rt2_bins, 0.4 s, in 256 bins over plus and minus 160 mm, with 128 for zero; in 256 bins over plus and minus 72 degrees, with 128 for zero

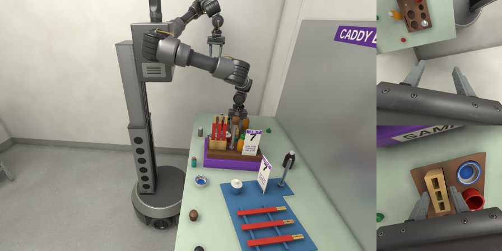R 527 -96 899, 0 1 -100, -100 9 0, 46. L 410 240 1282, 1 -1 -100, -86 52 -1, 60. Base. Camera 212 -1096 1507, 1 86 -51, 100 -1 0

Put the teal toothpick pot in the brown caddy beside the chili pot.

0 106 131 156 128 128 128 148 128 128 128 128 128 128 116 128 128 128
